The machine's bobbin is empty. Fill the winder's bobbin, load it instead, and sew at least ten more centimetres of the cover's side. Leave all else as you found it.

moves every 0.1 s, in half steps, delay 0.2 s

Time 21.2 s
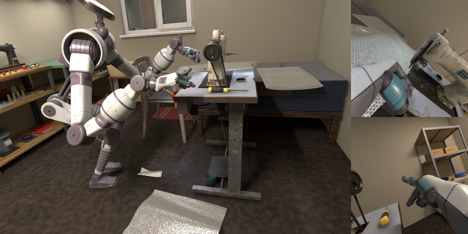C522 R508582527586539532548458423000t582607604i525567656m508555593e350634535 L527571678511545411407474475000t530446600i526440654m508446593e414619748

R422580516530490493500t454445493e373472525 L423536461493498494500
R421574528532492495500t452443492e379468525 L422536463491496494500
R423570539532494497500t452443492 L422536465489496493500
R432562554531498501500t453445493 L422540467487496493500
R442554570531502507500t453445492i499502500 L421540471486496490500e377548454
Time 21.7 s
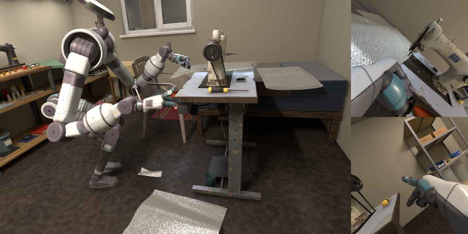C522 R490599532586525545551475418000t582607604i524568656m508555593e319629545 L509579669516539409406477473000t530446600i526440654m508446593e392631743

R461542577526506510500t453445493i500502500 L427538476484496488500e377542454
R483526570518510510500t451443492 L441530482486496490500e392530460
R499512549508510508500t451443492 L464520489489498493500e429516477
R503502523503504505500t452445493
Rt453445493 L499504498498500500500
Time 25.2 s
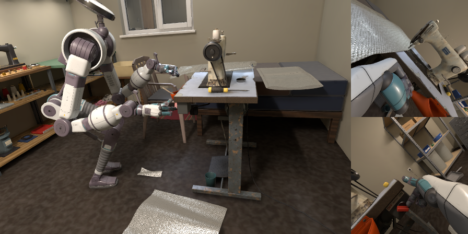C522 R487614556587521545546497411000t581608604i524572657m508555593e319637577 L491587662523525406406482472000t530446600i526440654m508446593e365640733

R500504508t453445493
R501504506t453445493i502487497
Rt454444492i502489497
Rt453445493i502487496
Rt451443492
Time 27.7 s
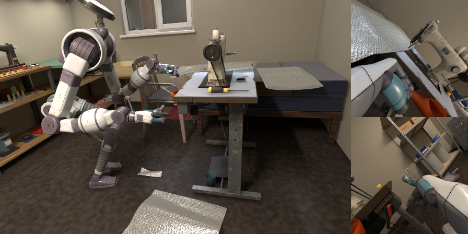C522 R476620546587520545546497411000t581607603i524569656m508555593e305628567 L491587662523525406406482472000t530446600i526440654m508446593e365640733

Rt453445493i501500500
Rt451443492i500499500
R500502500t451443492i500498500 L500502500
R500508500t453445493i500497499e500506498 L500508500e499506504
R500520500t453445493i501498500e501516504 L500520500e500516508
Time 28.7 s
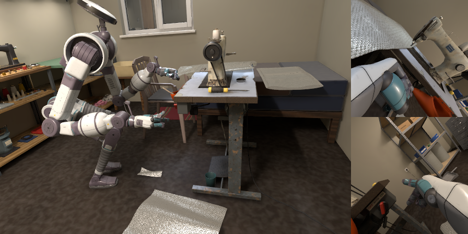C522 R476630545587521545546497411000t574604611i524573657m508555593e305636569 L491598662523525406406482472000t530446600i526440654m508446593e364648734

R500550500t460447484i499499499e502544509 L500550500e503550505
R502544500t462449485e502544507 L500544500e507550506
R502544500t462449486i498498499e502544507 L500544500e507550506
R500544500t460448488e502542507 L500546500e507550506
R500544500t457447493e501542506 L500546500500500502500e507550504
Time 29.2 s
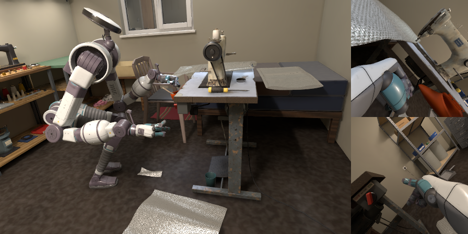C522 R476643545587521545546497411000t581607604i524571656m508555593e306647571 L491611662523525406406482472000t530446600i526440654m508446593e365661736

R500544500t455444492i498500499e501540504 L500546500e507548504
R500542500t454444492e501540504 L500540500500500500500e507548504
R500544498t456446494e501540504 L500542500e505546505
R502542500t455445493i498501499e501538504 L500542500e505546505
R502542500t455445494i499501499e501538504 L500542500e505544505
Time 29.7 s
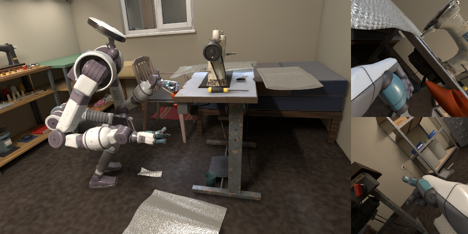C522 R476653545587521545546497411000t581607604i524570656m508555593e306657573 L491621663523525406406482472000t530446600i526440654m508446593e366673737

R500542500500500498500t453443492e501536504 L500540500e503542505
R500542500t453443492e499534504 L500540500e501540504
R500542500t454445493e499532504 L500540500e499538504
R500540500t454445493e501530506 L500540500e497534505
R500536500t454444492e501528506 L498536500e497530505
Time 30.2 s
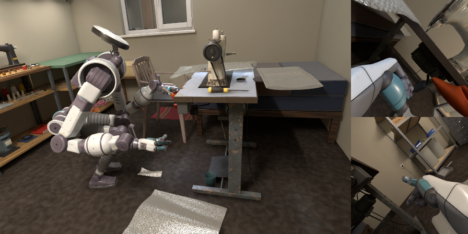C522 R476664545587521545546497411000t581607604i524570656m508555593e306666574 L491632663523525406406482472000t530446600i526440654m508446593e366684738

R498526500t452443492e501524506 L498528500500500498500e499524506
R498516500t452443491e501514506 L498516500
Rt453445493i500501499 L500508500
R500502500t452443492
Rt453445493
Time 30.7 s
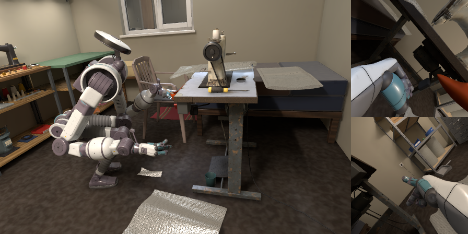C522 R476669545587521545546497411000t581607604i524570656m508555593e306671575 L491637662523525406406483472000t530446600i526440654m508446593e366689739

Rt452443492
Rt451443492
Rt453444492
Rt455446490 Lt500499505i498490503
Rt458446485i499500499 Lt497509535i496473505
Rt460447484 Lt494538552i496449502
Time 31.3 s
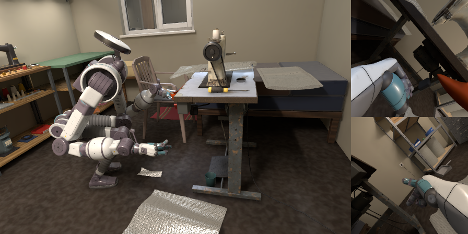C522 R476670545587521545546497411000t575604611i524572657m508555593e306671575 L491638662523525406406483472000t530446601i526437655m508446593e365689739

Rt462449485 Lt493560541i498449498
Rt462449486i498499499 Lt495556516
Rt460448488i498499499 Lt498531501i500476495
Rt457447493 Lt499512498
Rt456445493 Lt500504499
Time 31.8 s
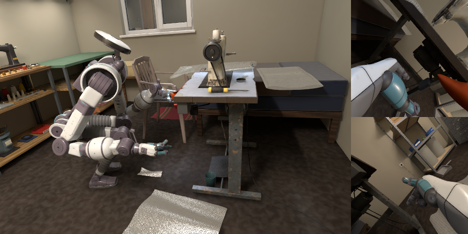C522 R476670545587521545546497411000t581607604i524571656m508555593e306671575 L491638662523525406406483472071t522506654i522383656m508446593e365689739

Rt456446494
Rt459449496i499498498
Rt457446509i497510501
Rt452432533i495533501
Rt452416541i495545499
Rt451390543i496543496
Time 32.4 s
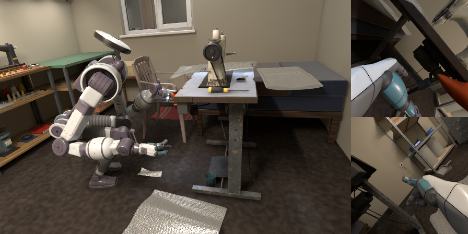C522 R476670545587521545546497411000t577606608i523576657m508555593e306671575 L491638662523525406406483472083t521513652i522373654m508446593e365689739

Rt444375545
Rt449374547i499522494
Rt447375545i500513496
Rt454386530
Rt451445505i501505499
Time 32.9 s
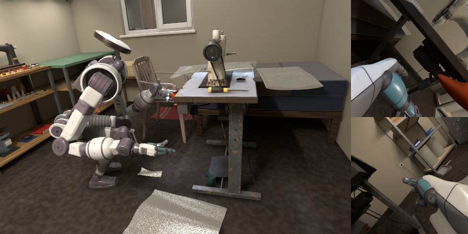C522 R476670545587521545546497411000t586577631i519625654m508555593e307671575 L491638662523525406406483472084t521513652i522373654m508446593e365689739

Rt484486497
R501508502499498498500t490507501i501497501 L502504500t500498501i499503501
R504528509496494493500t493512501i501493502 L508516508506502501500t500496501i499505501
R508556516493488488500t496512502i501490503 L519532515512502501500t500495501i500505501
R514584526488480483500t498509501i500492503 L529548523517502498500t500494501i500504500
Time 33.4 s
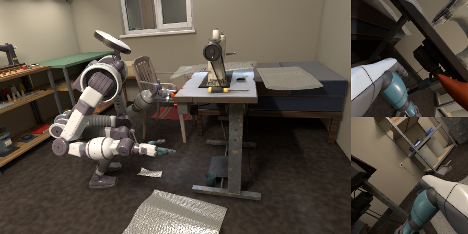C522 R476670545587520545547496412079t525492651i520629653m508555593e306670572 L491638663523525406406483472081t522513652i522375654m508446593e366689740

R517602533485476478500t499507500i500494501 L537558527519502496500i500499499
R518610535483474475500t499507500i500497500 L540564532523504499500t500497500i500497498
R520608538481472477500t499506501 L540564532523504499500i500495498
R523606541480472479500t499507500i500498499 L538564532523502499500i500495498
R525602543480472479500e603520422 L536564529523502497500t500498499i500495498
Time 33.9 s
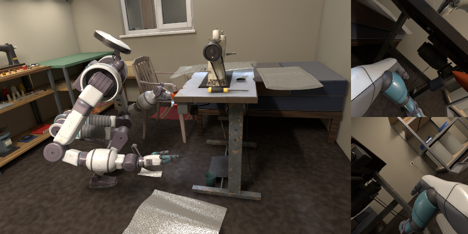C522 R480693553580512558559476423059t522507652i521618655m508555593e315664537 L500652669521540411405488472068t522505654i522386657m508446593e369685749

R530600548480472481500t500505497i500497500e610530446 L538564530523502497500t500495500i500490498
R535596552478470482500t500505493i500495500e613532457 L538564530523502497500t500495500
R540590555475470486500i500495500 L538564530523502499500t500495500
R545584560474470490500t500501496i500496500 L538564532523502499500t500495500
R552574568471472493500t501502495i500495500 L538564530523502499500t499495500
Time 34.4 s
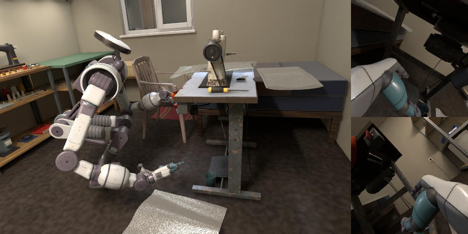C522 R487718566566511574569452445047t522516648i521612655m508555593e342671524 L509669677520557420404496473067t522500653i522379655m508446593e374682754

R558562574470472495500t502506490i500495500 L536564529523502497500t499495500
R563548579469474501500t502506490i500495500 L536564529523502497500t500495500
R568530584468476507500t501507493i500495496 L536564529523502497500t500496500
R571512591466480514500t500508497i500495494 L536564529523502499500t500496500
R574498594465484518500t500504499i501496492 L538564530523502499500t500496500
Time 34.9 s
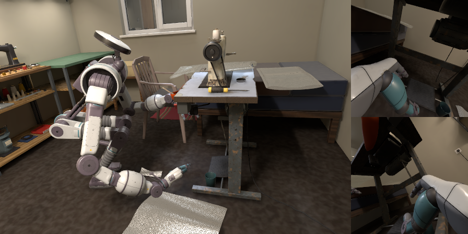C522 R500735584549527583575439476036t524523636i521604654m508555593e369677521 L519686685519571432403502475060t521492653i522378655m508446593e380680757

R574484594466488521500t500500499i501496492 L538564530523502499500t500497499
R574476596466492523500t500498499i501496492 L536564529523502497500t500497497
R571468597466494523500i502496492 L534564529523502497500t500496494
R571466599465496525500t500499500i501496492 L534566531525502500500t500496493
R568468601466498523500t500495503i501496495 L533564533527500500500
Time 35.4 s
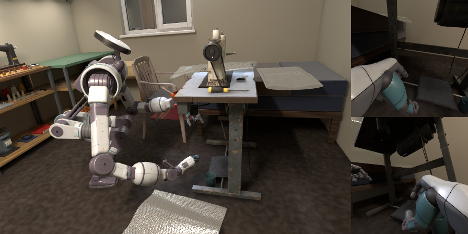C522 R517736607532556576586449502028t524527633i523595641m508555593e391673516 L528703693518583447403508478054t522486651i522378655m508446593e386679757

R566474602464502522500i501496498e631474513 L533566533529500501500t500499497
R561482605463502518500i501495500 L533564533529500501500t501496493
R559490607461504515500i501495500 L533564533527502500500t502494488
R559504607462504513500i501495500 L533564533527502500500t502491490
R557516606461506509500i500495500 L534566531527504500500t501491495
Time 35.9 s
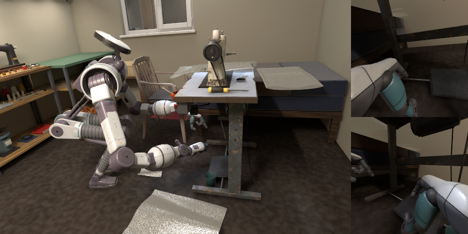C522 R533731632520581555593467514029t524522636i525588635m508555593e422668522 L537720702518593467402512482047t523480641i522378655m508446593e394679754

R555528604460504505500i500495500e586522621 L536564529527504500500t500495499e534500486
R552538603459504500500i500495500e578520632 L536564531525502500500t500497500e535500484
R553544597459502498500i501495500e574514637 L536564531525502498500t500497500e534502479
R550548590462500497500i501495500e564508635 L532564528525504498500t500495499
R547540571468498496500i501495500 L527552525521504499500t500495499
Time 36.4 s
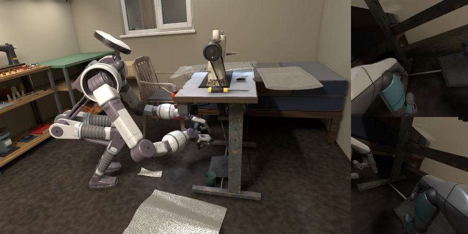C522 R549740658516596521596480520024t524522636i526579635m508555593e444673552 L547738711517598490402516488037t524470634i522378655m508446593e403679750

R535528550478496497500i500495500 L518536519515502499500t500495500
R519512525488498499500i500495500 L510516511508500500500
R506504508i501495500 Lt500497500
Ri501495500 L500500500
Ri501495500 Lt500498500
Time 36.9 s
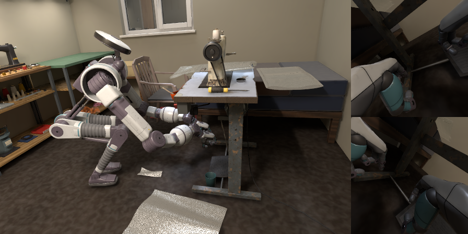C522 R556746669517599504595483525021t524522636i527572635m508555593e453672570 L552747716517599501402517492031t524463633i522378655m508446593e407680747

Ri500495500 Lt500498500
Rt500504498i500498499m500500499 Lt500498500
Rt500501498i500499500m501500500 Lt500496500 B504502493
Rt500504498i500499500 Lt500495500 B513507479
R500502500t500503499 Lt500494500 B525512461
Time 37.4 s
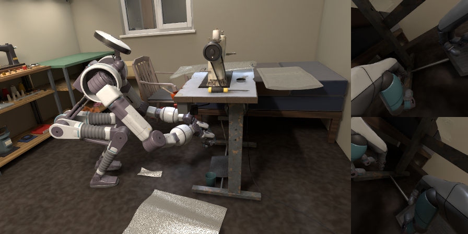C522 R557746668517598504595483525016t524524634i528566635m508555592e452672570 L552746715517599501402517492027t524460633i522378655m508446593e408680746

Rm499500500 Lt500494500 B535516445
Rt500505499 Lt500494500 B542519434
Rt500505500 Lt500494500 B546520428
Rt500505500 Lt501497498i500504501m500500499 B546520429
Rt500505500 Lt501500500i499498500m500499500 B542519435
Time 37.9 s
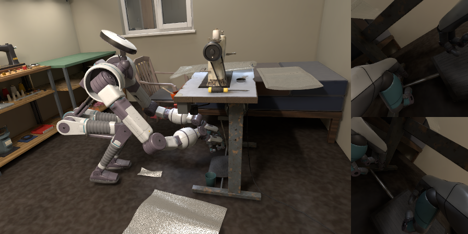C522 R575746634517598501598483506009t524531633i528565635m508554593e454672557 L580746681517599498402517511018t524451633i522378655m508446593e444680739

Rt500505500 Lt500499500i499501499m500499500 B534516445
Rt500505500 Lt500501501i500501499m500500501 B524512460
Rt500506500 Li500503499 B513506478
Rt500507500 Lt500503500i500504500
Rt500507500 Lt500525500i500505500
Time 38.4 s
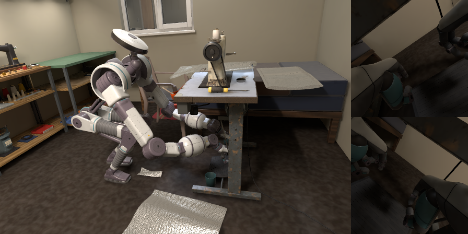C522 R586746601517599498598483490002t524538633i528565635m508554593e454672545 L598747647516599496405516527016t524450633i521381655m508445593e475680726

Rt500506500 Li500506500m500500499
Rt500505500 Lt500517500i500505500
Rt500505499 Lt500504500i500505500
Rt500505499 Li500506500
Rt501504498i501496498m500500499 Li500505500
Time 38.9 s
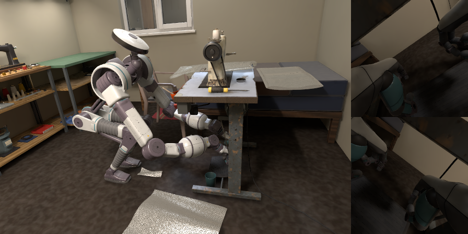C522 R586746601517598498598483489000t524547634i528565635m508554593e454672546 L598747646516599495405517527036t524474633i521389655m508445593e475680727

Rt500501499i500497499m501499496 Li500505498
Li500505495
Rm500500496 Li501506492
Rm500500497 Lt500505503i501504492
Rm500501497 Li501504492
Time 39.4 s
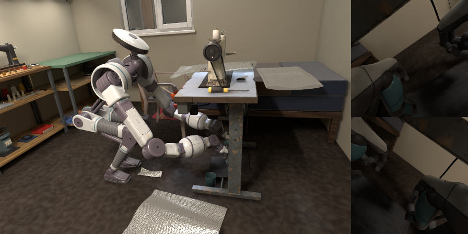C522 R586746601517598498598483489000t524548633i528564635m509554589e454672546 L599747646516599495405517527030t524473634i522399651m508445593e475680727

Li501504492
Rm500500499 Lt499502501i501504492
Li501504494
Li501504497
R502504499 L502504499i501504499
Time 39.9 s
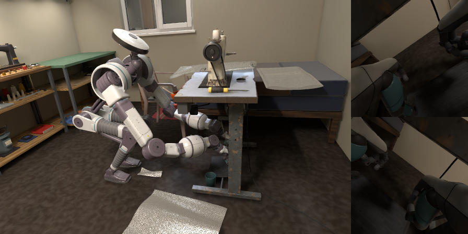C522 R586746601517598498598483489000t524548633i528564635m509555586e454672546 L599747646516599495405517527031t524478637i524407637m508445593e475680727

R506508499i500499499 L506508499i500505500
R511514498 L511514498i500505500
R515518497 L515518497i500505500
R515520495 L515520495i500505500
R515520495 L515518497i500505500
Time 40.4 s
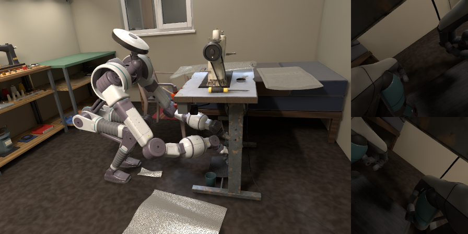C522 R588748600517598498598483489000t524548633i528565635m509554586e455672547 L600749646516599495405517527028t523479637i525414635m508445593e476680725

R515518497 L515518497i500505500
R515520497 L515518497i500505500
R515520497 L515520495i500505500
R515520497 L517518498i500505500
R515518497 L517518498i500505500
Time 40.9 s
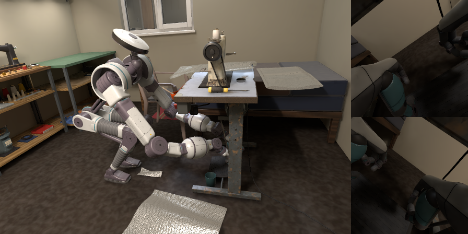C522 R592754599517599498598483489000t524548633i528565635m509554586e458672552 L605754645516599495405517528024t523479637i526423635m508446593e479680720

R514520495500498500500 L515518497i500505500
R513516497 L513516497i500505500
R511512498 L511512498i501505500
L506506499i501505500
R502502499 Lt500496498i500502499
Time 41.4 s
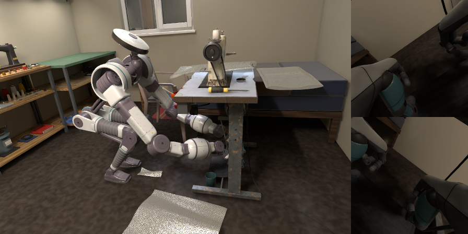C522 R595758599517599498598483490000t524548633i528565635m509554586e461671555 L608758644516599495405517527020t523479637i527430636m508446593e482679716

Lt501489495i501507496m500500497
Lt501497497i500502500m500500501
Lt501498498m500500501
Lt500497500
Lt500495500
